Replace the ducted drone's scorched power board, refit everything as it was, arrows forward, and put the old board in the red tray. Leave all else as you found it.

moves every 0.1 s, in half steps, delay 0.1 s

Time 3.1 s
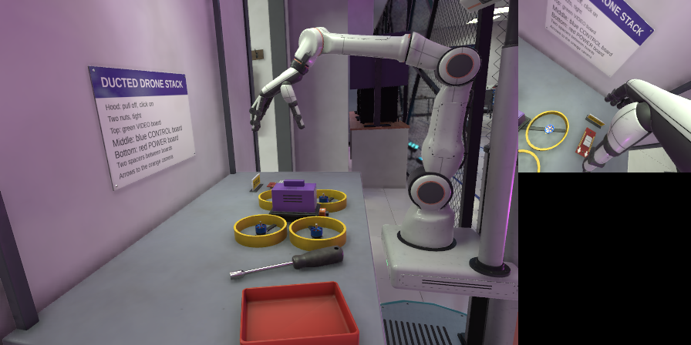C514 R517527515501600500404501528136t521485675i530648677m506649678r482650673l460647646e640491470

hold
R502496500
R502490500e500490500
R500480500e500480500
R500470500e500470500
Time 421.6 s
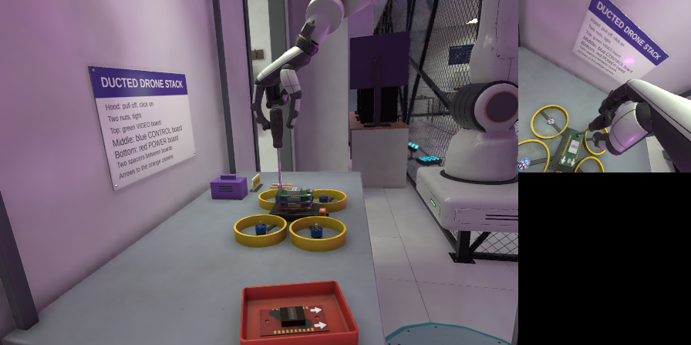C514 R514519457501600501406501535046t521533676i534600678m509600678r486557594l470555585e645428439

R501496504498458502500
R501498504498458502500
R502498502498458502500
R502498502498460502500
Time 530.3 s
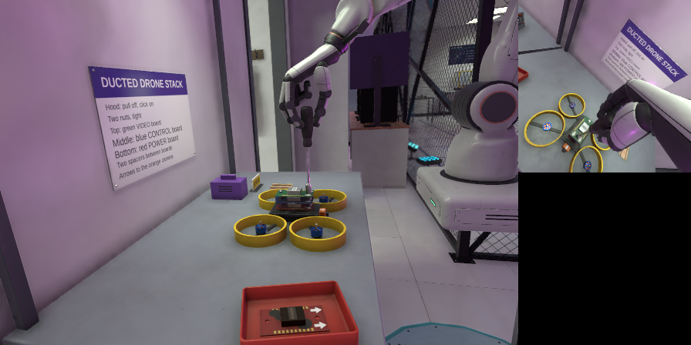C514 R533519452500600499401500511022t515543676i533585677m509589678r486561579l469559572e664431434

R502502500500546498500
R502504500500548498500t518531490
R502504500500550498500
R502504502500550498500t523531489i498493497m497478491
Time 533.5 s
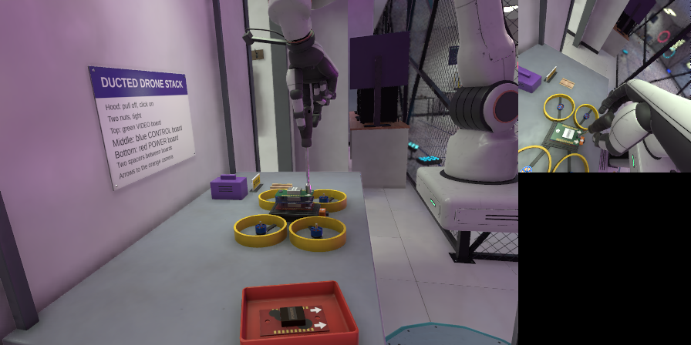C514 R532519453499600501563500578047t521532676i534600678m508600678r486558587l469556578e613432436

R502500502496594497500t500505500i500497500m501497500r500500505l501500506
R502500502496594497500t500506500i500495500m500495500r500500503
R502498502496592499500i500495500
R502498502496574499500t501503499i500498499m500498499l500500499
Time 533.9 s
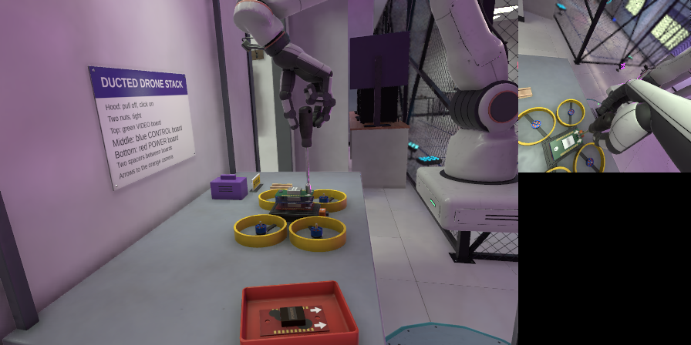C514 R532518453500600501599500517039t521537677i534597678m509597678r486557593l470556585e601437441

R504498503496552499500t500501500i500498500m500498500l500499500
R504498503498532502500t500503500i500496500m500496500l501500500
R504498501500514502500i500497501
Rt500504500i500495500m500495500
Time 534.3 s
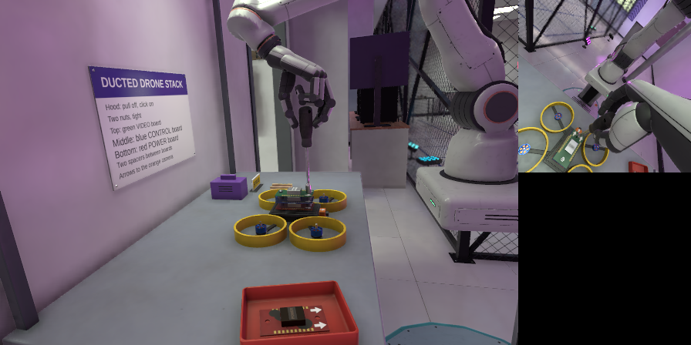C514 R532518453500600501598500482032t521539676i534593678m509593678r486557594l470555585e599437443

R502498500498502500500t500504500i500495500m500495500
Rt500499500i500494500m500501500
Ri500494500m500501500
Rt500507499i499498499m500496499r500500499l500500499
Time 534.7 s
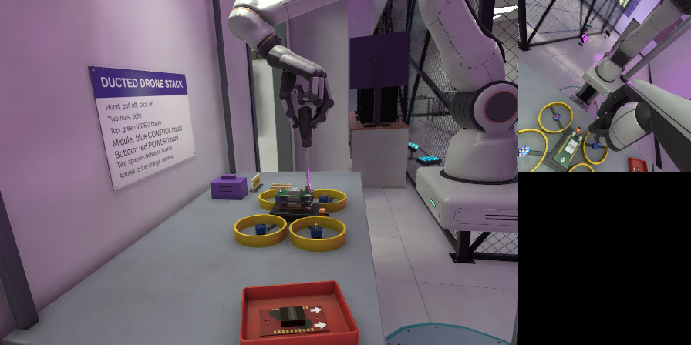C514 R532518453500600500598500481029t521539677i534588679m509591678r486557594l470555585e599438444

R504496501t501514497i499497498m500493498r500500496l500500496
R504490501t501511498i499499499m500495499l501500496
R504486501t501510497i499496498m500495498r500500496l501501496
R504484501t501511497i499495498r500500496l501501496
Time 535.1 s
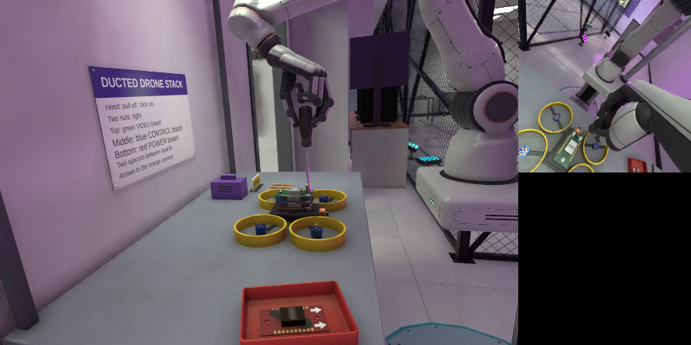C514 R532517453500600500598500481027t521541677i534589678m509590678r486557590l470556581e600437444

R504482501t501512497i499494498m499494497r500500496
R504476501t501513497m499493498r500501496l500501497
R506466499500500502500t501514496i499493498m500492497r500501496l500501497
R507458497t501516496m500492497r499501496l500501497
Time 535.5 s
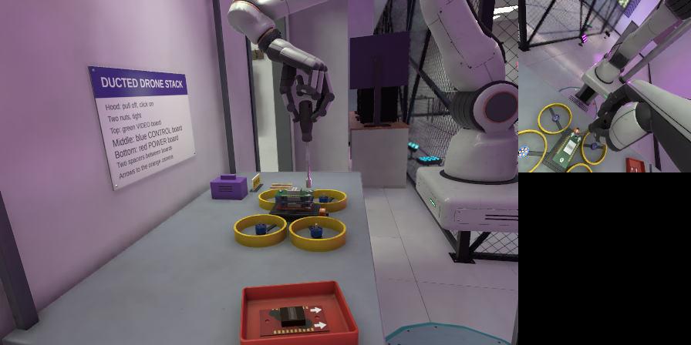C514 R532513453500600500598500481026t522542676i533588678m508590678r486557585l470557577e601437443

R506464499t501517496i499492498r499501496l500501497
R504474499m500491497l500501497
R504488501500500500500r500502498l500501498
hold
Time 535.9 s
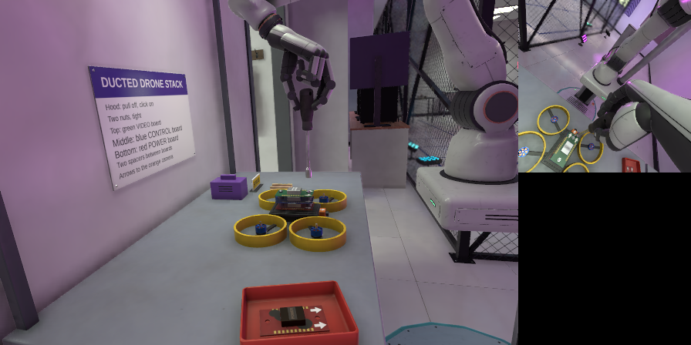C514 R533506453499600500598501481026t522542676i534588678m509590678r486558581l469559573e602436443

hold
R504498501498492500500m499491496r499502499
R504498501498482500500
R502498498498468500500
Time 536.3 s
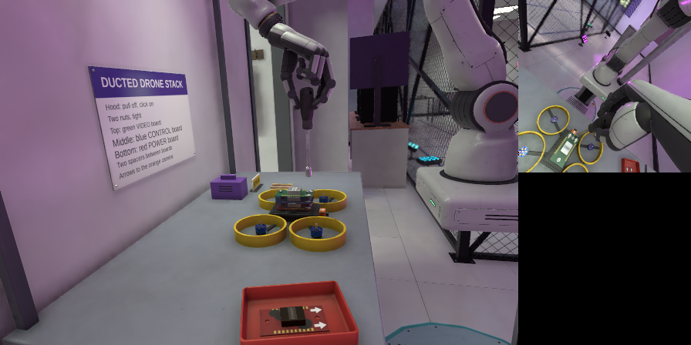C514 R533506453499600499599501485026t522542676i534588678m509590678r486560580l469559572e602436443

R499498496498456500500
R496498491498450500500
R493500484498446500500
R488500477500444500500
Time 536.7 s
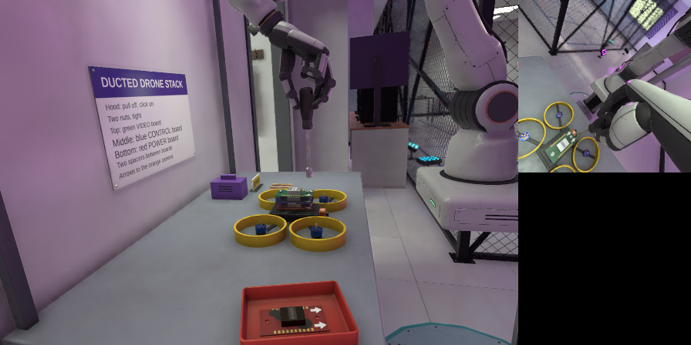C514 R532506451501600496598500518026t522542676i534588678m509590678r485561580l469559572e603436439

R483498472502444500500
R480496469502444502500
R477498465500446502500
R476498458500446502500
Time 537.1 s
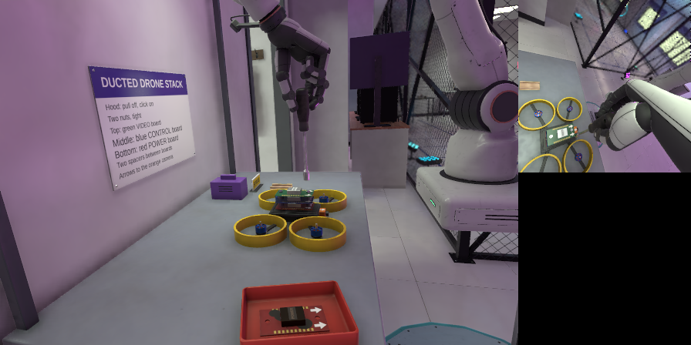C514 R528506445502600497582500558026t522542676i534588678m509590678r485561580l469559572e604435435

R471498453500444502500
R466496446500444502500
R460498438500444502500
R452498427500446502500
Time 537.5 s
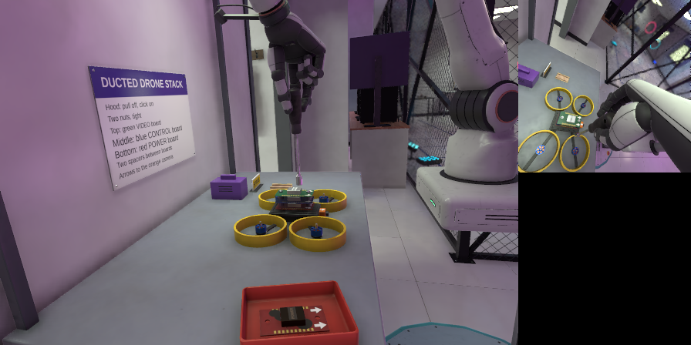C514 R521507436504600498555500583026t522542676i534588678m509590678r485561580l469559572e605435431

R447498420499446504500
R444498415499450504500
R442498414499456504500
R440498414497464504500
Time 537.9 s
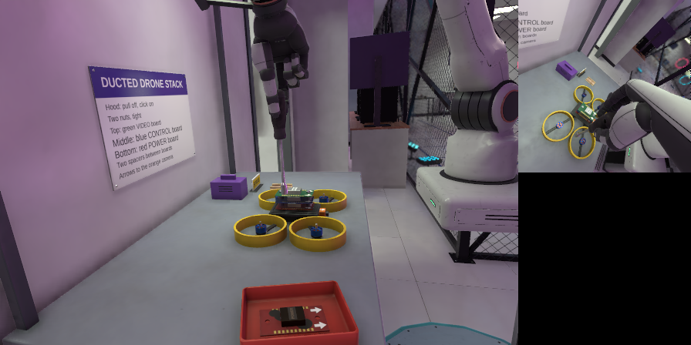C514 R508507416505600500514499599026t522542676i534588678m509590678r485561580l469559572e599440421

R440500414497472504500
R442500414497482504500
R444502415497488504500
R443512419497492504500
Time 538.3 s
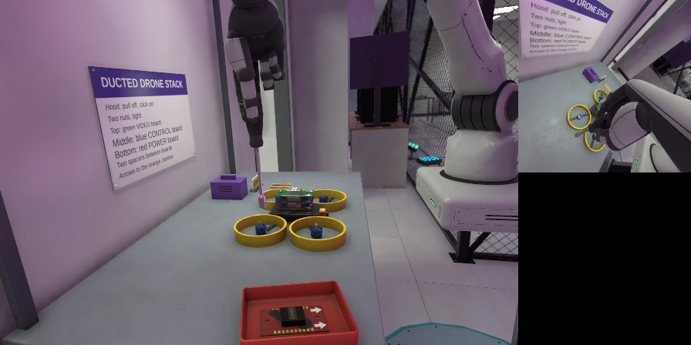C514 R494507397505600501495499600026t522542676i534588678m509590678r485561580l469559572e587451410

R450528428497494504500
R465560450
R483586476497498504500
R495594493
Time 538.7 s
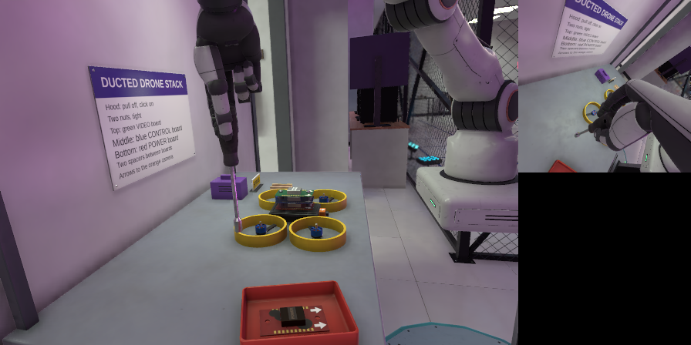C514 R485514384505600501491499600026t522542676i534588678m509590678r485561580l469559572e579463403

R500584500
R502562502
R504534503498502502500
R504514503
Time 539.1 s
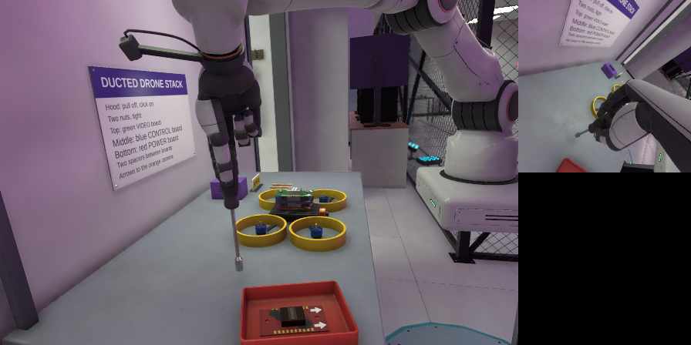C514 R484534383504600500490500599026t522542676i534588678m509590678r485561580l469559572e579463403

hold
hold
hold
hold
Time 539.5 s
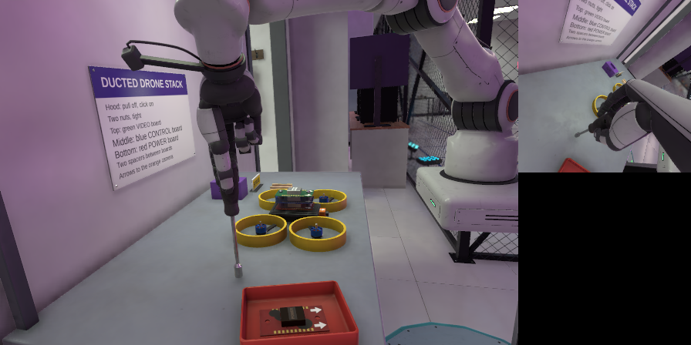C514 R484535383504600500490501600026t522542676i534588678m509590678r485561580l469559572e579463403

hold
R504494503
hold
hold
hold
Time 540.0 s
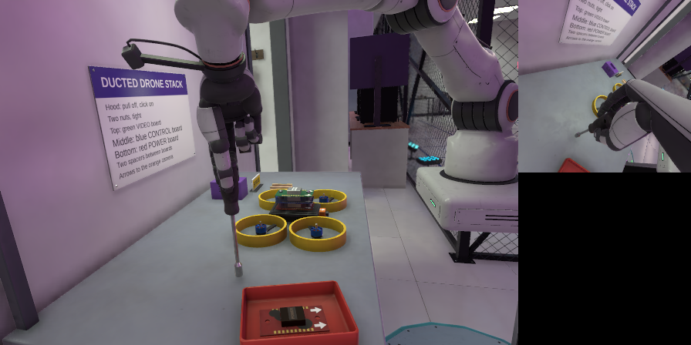C514 R484535383504600500490501600026t522542676i534588678m509590678r485561580l469559572e579463403

R501506504500500502500t500515496i499494498m500492497
R505514505t499512497i499495499m500494498
R525512507501502506500t499509497i499496499m500495498
R550506506502500511500t499508498i499497499
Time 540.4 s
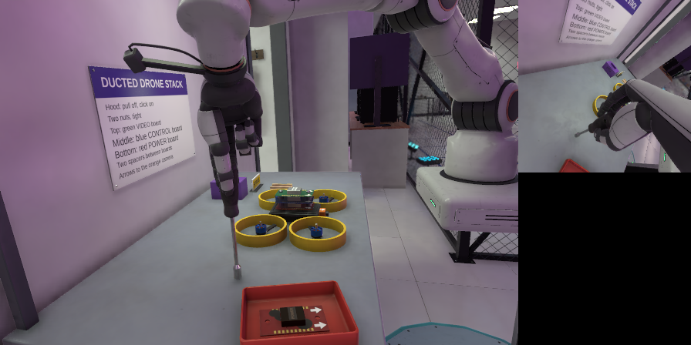C514 R484537384502600500490500600026t521542676i534588678m509590678r485561580l469559572e581460404

R570502506503500513500t500507498m500495498
R580510508505500513500t500506499i500498500m500496499
R582518509503500513500
R578526510502500511500t500505499l500500501
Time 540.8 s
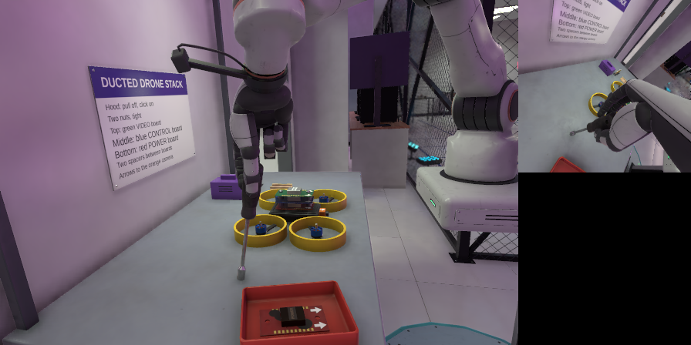C514 R499539385492600502490497599027t520541676i534588678m509591678r485561580l469559572e596446408

R573534511500502508500r500500501l501500501
R571540511500502508500t501505499r500499502l501499502
R565544510500500508500i499499499
R563552509500500508500
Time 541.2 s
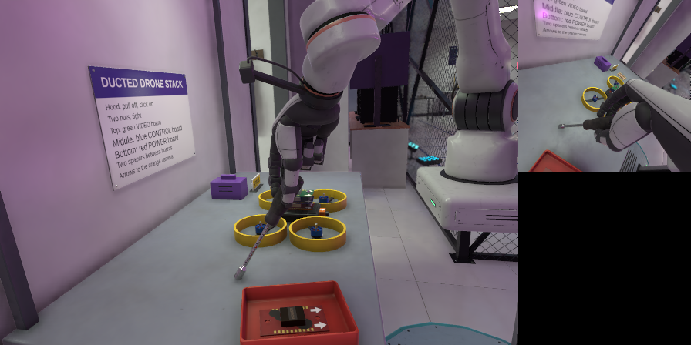C514 R514547387483598502490497599027t520541676i534588678m509591679r485560581l469558574e606439411

R557556510498500508500
R551560509499500506500m500495497r500500501l501500501
R542566507
R534566505500502500500t501505499
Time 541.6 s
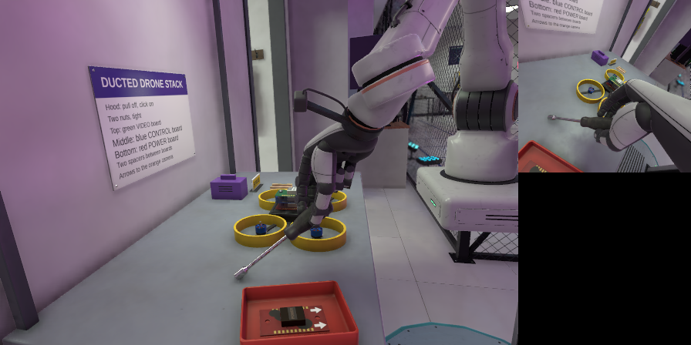C514 R525560388476597501490497599028t520540677i534588677m509592679r486560583l469558575e609438410

R525562505i500500501
R517548506500500498500
R511540504
R507532504
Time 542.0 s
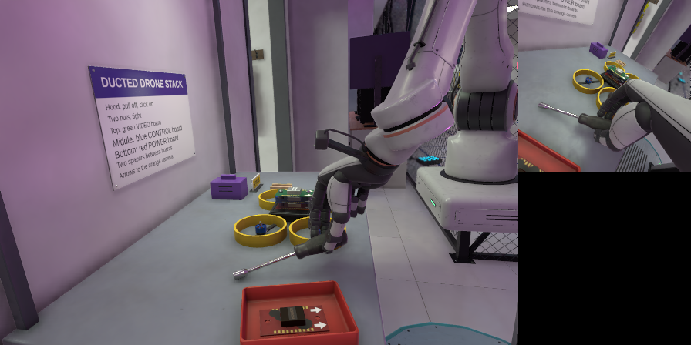C514 R530572389475597501491496600029t521540677i534589678m509592679r486560583l469558575e607441407

R505530503
R505530503t500505499m500495498r500499501l501500501
R506526501500500500500r500499502l501499502
R504522501
